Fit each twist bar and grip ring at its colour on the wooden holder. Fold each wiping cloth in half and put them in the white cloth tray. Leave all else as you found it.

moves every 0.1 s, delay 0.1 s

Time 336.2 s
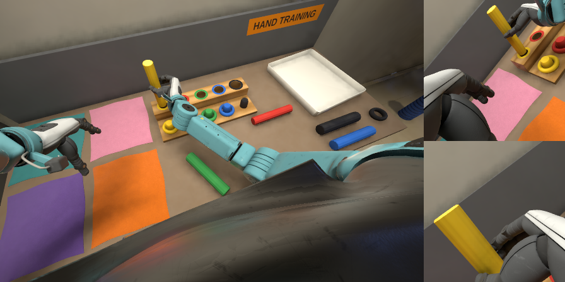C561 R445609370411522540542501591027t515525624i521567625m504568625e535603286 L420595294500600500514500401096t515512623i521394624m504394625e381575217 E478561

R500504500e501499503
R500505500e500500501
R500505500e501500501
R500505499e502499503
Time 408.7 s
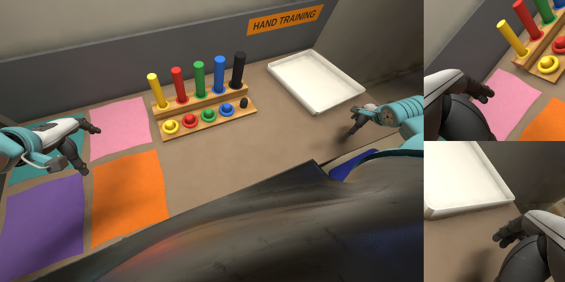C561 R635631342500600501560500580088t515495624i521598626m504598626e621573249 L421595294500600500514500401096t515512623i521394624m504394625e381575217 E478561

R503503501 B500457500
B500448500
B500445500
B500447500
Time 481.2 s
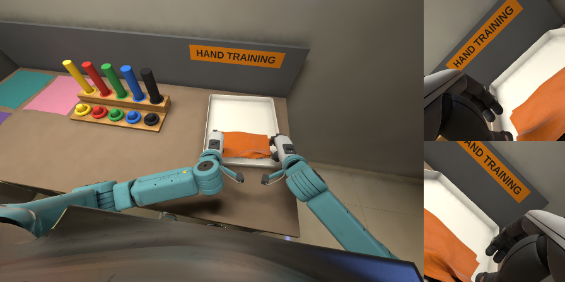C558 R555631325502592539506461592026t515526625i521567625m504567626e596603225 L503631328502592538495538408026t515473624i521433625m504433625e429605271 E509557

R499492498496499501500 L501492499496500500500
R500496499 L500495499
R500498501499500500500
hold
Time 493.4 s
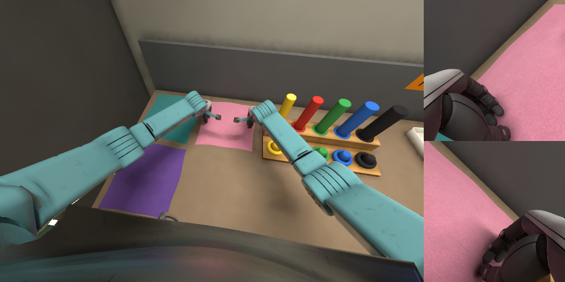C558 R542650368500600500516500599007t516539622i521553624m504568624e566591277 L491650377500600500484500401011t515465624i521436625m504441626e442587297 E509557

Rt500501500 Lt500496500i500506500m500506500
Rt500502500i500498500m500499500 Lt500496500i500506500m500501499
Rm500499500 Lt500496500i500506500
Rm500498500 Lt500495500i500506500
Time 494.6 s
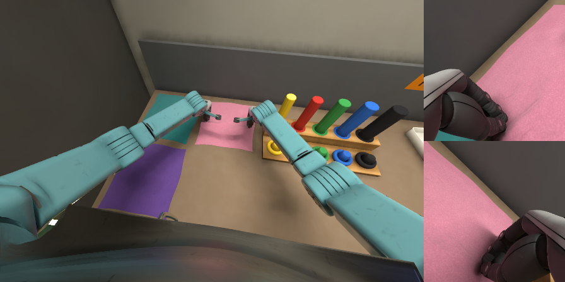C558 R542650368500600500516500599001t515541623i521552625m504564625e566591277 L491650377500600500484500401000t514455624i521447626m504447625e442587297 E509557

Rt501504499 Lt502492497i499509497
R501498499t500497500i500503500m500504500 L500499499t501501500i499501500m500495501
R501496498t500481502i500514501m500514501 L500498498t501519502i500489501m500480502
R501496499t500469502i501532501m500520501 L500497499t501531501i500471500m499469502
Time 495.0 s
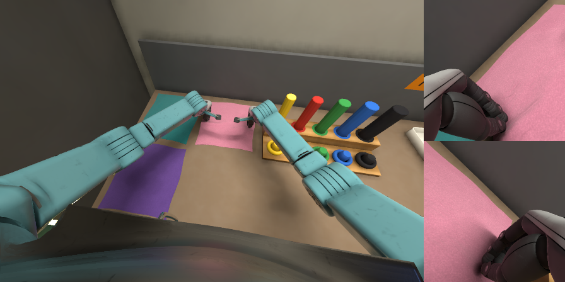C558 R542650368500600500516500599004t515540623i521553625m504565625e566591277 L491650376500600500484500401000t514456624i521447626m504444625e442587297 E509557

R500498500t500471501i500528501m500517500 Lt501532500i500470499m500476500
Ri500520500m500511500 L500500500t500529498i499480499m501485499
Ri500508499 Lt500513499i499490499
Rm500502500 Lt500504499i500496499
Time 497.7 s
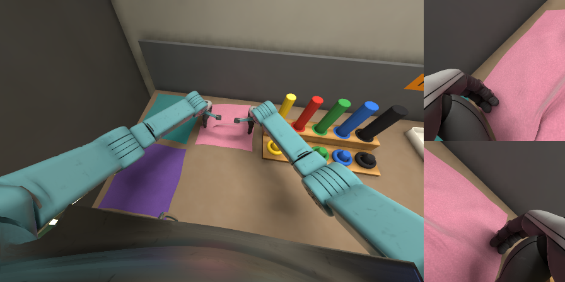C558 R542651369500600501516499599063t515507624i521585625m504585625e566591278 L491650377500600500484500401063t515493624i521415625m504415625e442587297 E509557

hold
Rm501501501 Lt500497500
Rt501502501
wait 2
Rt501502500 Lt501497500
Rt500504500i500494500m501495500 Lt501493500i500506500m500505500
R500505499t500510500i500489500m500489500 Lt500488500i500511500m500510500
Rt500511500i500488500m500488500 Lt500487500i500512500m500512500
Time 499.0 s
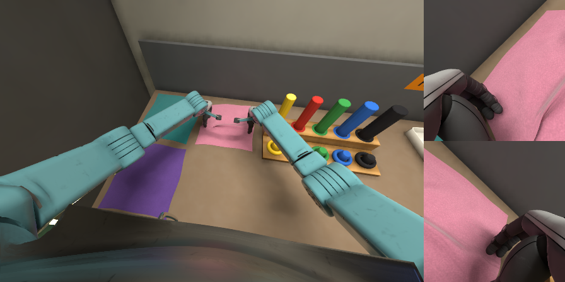C558 R542650368500600500516500599049t514510624i521568626m504580625e566591277 L492650377500600500484500401045t514491624i521432625m504429625e442587297 E509557

Rt501520498i499493497m500490499 Li500505500m500502500
Rt502532494i499486494m500485498 L498505498t501491500i500503499m500502499
Rt503536492i499482493m500486497 Lt502478498i499511496m501505497
Rt503530491i500485495m500488497 Lt503467494i499517493m501511496
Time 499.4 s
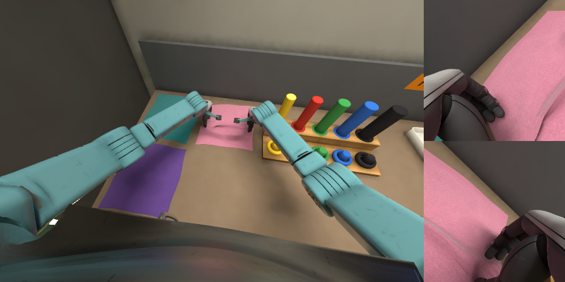C558 R542651368500600500516500599021t516527622i521557622m504570624e566591278 L492650377500600500484500401039t514490624i521439625m504433625e442587297 E509557

R500503500t502516494i500489497m501489498 Lt503463492i499518493m501511496
R500503500t501513495i499489497m501491499 Lt503468491i499513495m500509497
R500503500t501514495i499488497m500493500 Lt502481494i500509498m500509499
R500504499t501517494i499486496m500493500 L500501500t502486495i500511497m500507499
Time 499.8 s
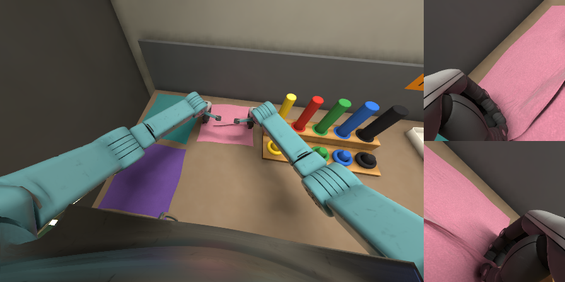C558 R542651368500600501516500599003t516538620i520552622m505559622e566591277 L491651376500600499484499401000t516462620i520453620m505446621e442587297 E509557

Rt502519493i499485495m500492499 L500502500t502485495i499513496m500507500
Ri499485494 L500503500t502486495i498513496m500506500
Rt501516494i499486495 L499504500t502491497i500510497m500503501
R502506499499500500500t502510497i503490497m500500501 L499505500t502495499i500507498m500502501
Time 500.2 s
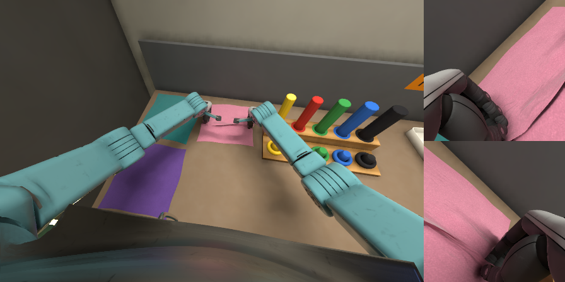C558 R541651369500600501516499599000t514537622i517551623m504552622e566591277 L492651376500600500484500401000t514463621i520455623m505453622e443587297 E509557

Rt502506499i503493499m500501502 Lt502497500i500504499m500500502
R502506498t501504500i503495500 Lt501499501i500502500
Rt500502500i501496500m500502502 Lt501500501i499501500
R500506498t499502500 Li500501500
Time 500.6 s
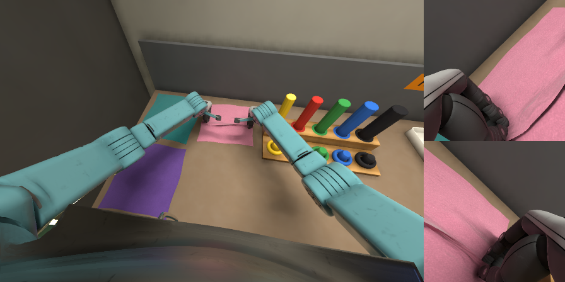C558 R542651369500600501516499599001t516535623i520549625m504553623e566591278 L491651377500600500484500401000t514464622i521456623m505454623e443587297 E509557

Rt499501500i500498499 Lt501501501i500501500m500499502
Rt499501500 L499505498t501502501
Rt499500501i500499500 Lt501503501i500499500
hold
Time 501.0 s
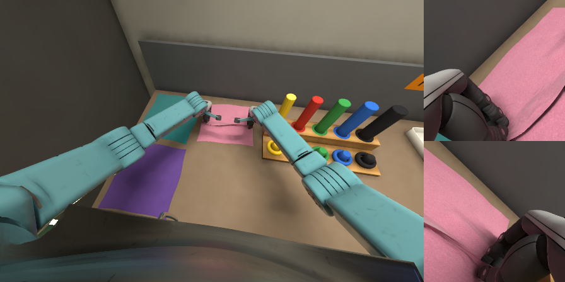C558 R542651369500600501516499599002t516535623i521550625m504554624e566591278 L492651377500600500484500401000t514465623i521455624m505454624e443587297 E509557

Rt499499501
Rt500499500i500498499m500500501
Rt500499500m500499501
Rt500502499i500495498m500498500 Lt501503501
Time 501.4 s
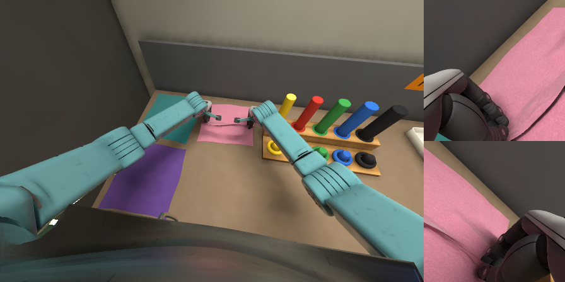C558 R542651369499600501516499599002t515536624i521550626m504554625e566591278 L492651377500600500484501401000t514465623i521454624m505454624e443587297 E509557

Rt500507498i499493497m500498499
Rt501508498i499492497m500498499
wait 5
R501505498 L499504499
R501503498 L499502499
R501500498 L499498499
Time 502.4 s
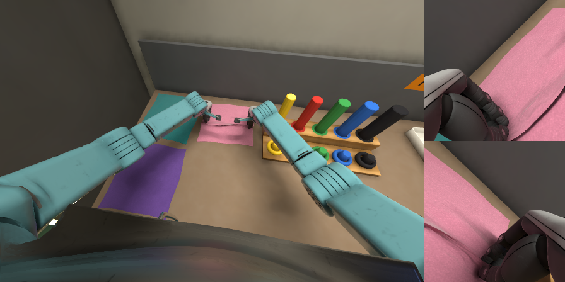C558 R542651369499600501516499599000t515536624i521550625m504552624e566591277 L492651377500600500484500401000t514465623i521454624m505454624e442587297 E509557

R501497498m500499500 L499495499
R500494499 L500492499
R500493501 L500491499t500496500i500494501m499490500
R500493501 L500491499t500499500i500484502m500489499
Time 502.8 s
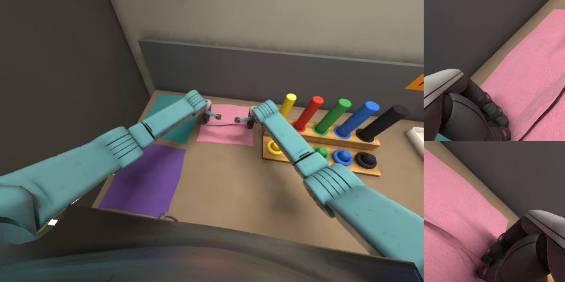C558 R542649368500600500516500599000t515536624i521550625m504552625e567591277 L491649376500600500484500401000t515467624i521454624m505453625e441587297 E509557

R500494501 L499493499i500486502m500488500
R500497500 Li500491501
Li500498500
hold
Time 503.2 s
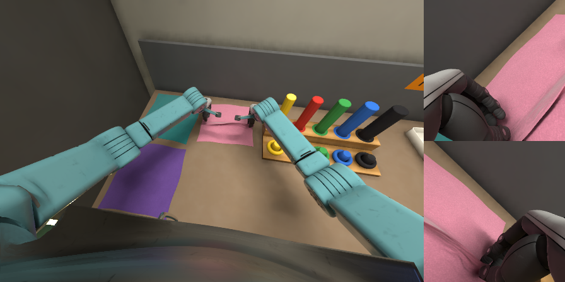C558 R542647368500600500516500599000t515536624i521550625m504552625e567591277 L491646376500600500484500401011t515466624i521440626m505441625e440587297 E509557

R500500500 L500500500
hold
hold
hold
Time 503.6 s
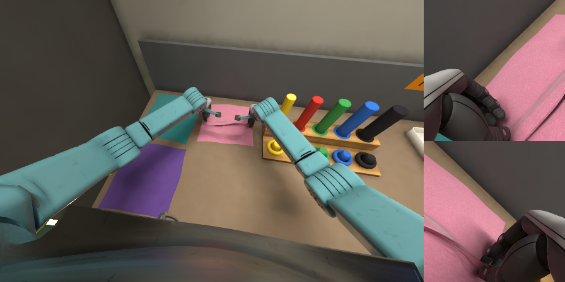C558 R542647368500600500516500599000t515536624i521550625m504552624e567591277 L491646376500600500484500401011t515466624i521440626m505440625e440587297 E509557

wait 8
L500499493t500503500i500497500m500497500
L499499487t500509500i500491500m500492500
L499500490t500514500i500486500m500486500
hold
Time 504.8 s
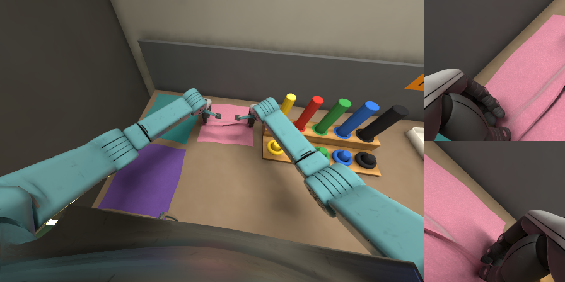C558 R542647368500600500516500599000t515536624i521550625m504551624e567591277 L491645373500600500484500401017t515469624i521437626m504437625e437589295 E509557

hold
hold
hold
hold
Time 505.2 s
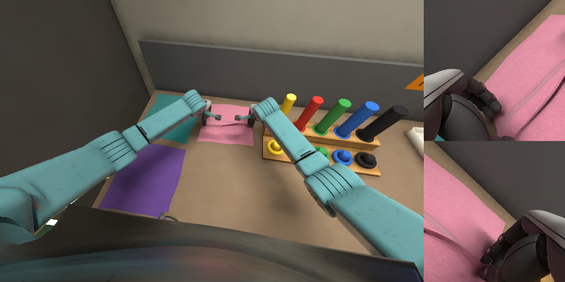C558 R542647368500600500516500599000t514536624i521549625m504551624e567591277 L491645372500600500484500401040t515480624i521426626m504425625e437589295 E509557

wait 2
L500504499
L500508499
L500509500
L500507501
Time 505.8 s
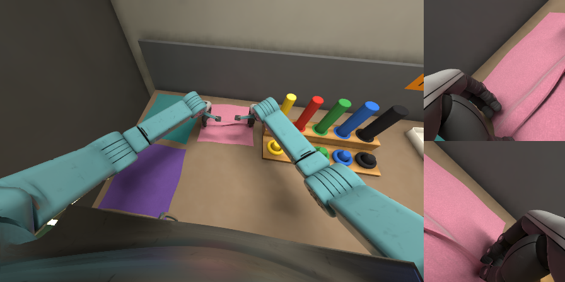C558 R542647368500600500516500599000t514536624i521549625m504551624e567591277 L491648372500600500484500401040t515481624i521426626m504425625e437589295 E509557

L500505500
L500503500
hold
L500500500
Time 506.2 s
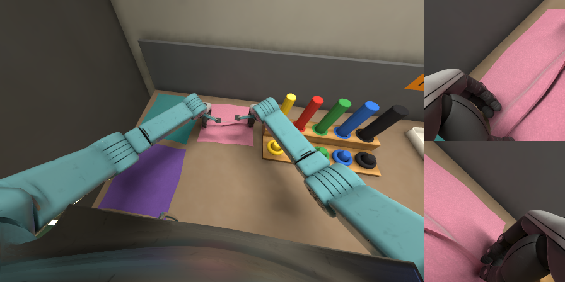C558 R542647368500600500516500599000t514536624i521549625m504551624e567591277 L491649372500600500484500401040t515481624i521426626m504425625e438590294 E509557

hold
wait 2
L499502500
hold
L500503500
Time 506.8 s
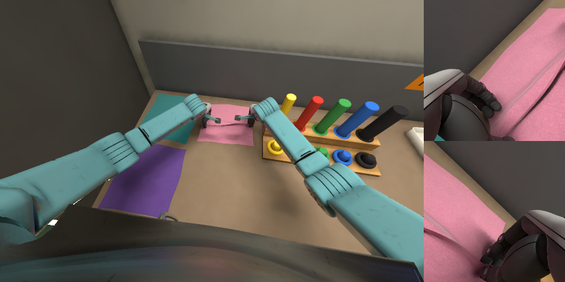C558 R542647368500600500516500599000t514536624i521549625m504551624e567591277 L491650372500600500484500401040t515481624i521426626m504425625e438590294 E509557

L501503500
L501503500
L500504500
hold
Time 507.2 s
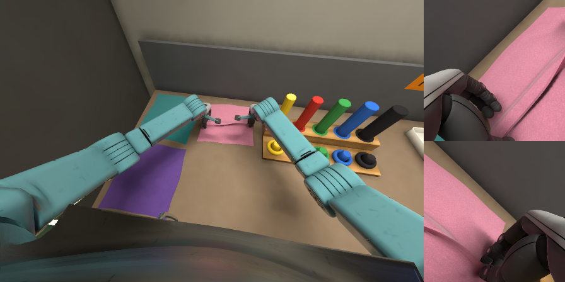C558 R542647368500600500516500599000t514536624i521549625m504551624e567591277 L491650372500600500484500401040t515481624i521426625m504426625e439590294 E509557

hold
hold
L500503499m499500501
Lt500499501
Li500498500m499499501
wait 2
Lt501502500i500498500m500497500
Lt501508500i500493500m500490500
Lt501516499i500488500m500482500
Lt501524499i500482500m501475499
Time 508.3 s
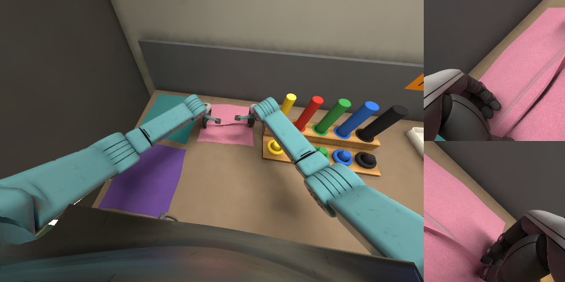C558 R542647368500600500516500599000t514536624i521549625m504551624e567591277 L491650372500600500484500401042t515481625i521423625m504424625e439590294 E509557

Lt501531497i500477499m501471498
Lt502530495i500476497m501468496
Lt501523493i500482496m500474496
L500503501t500503499i500488495m500483496
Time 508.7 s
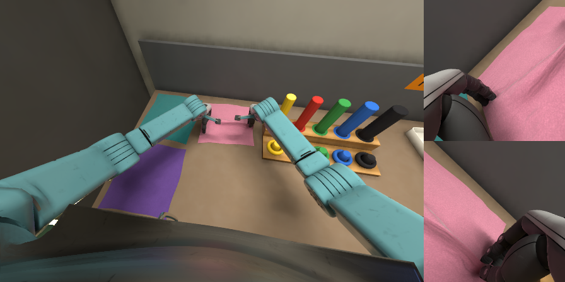C558 R542647368500600500516500599000t514536624i521549625m504551624e567591277 L491651372500600500484500401096t516512623i521398625m505395624e439590294 E509557

L500502500t499492503i500495497m500492498
L500502500t499489504i500500499m500499500
Lt499493503i500507503m499504502
L500502500t499493502i500508504m499508503
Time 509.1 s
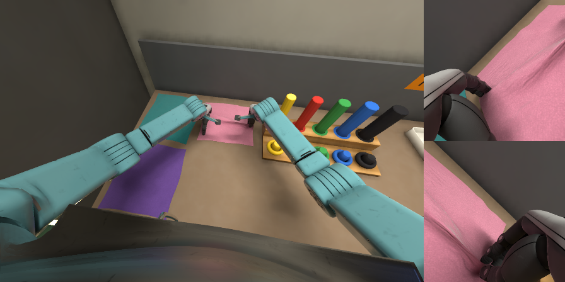C558 R542647368500600500516500599000t514536624i521549625m504551624e567591277 L491651372500600500484500401096t516516621i521387621m505380621e439590294 E509557

L500503500i500507504m499510504
L499504500t500493503i500506503m500512504
Lt500493502i500506502m500512503
Lt500493502m500513502
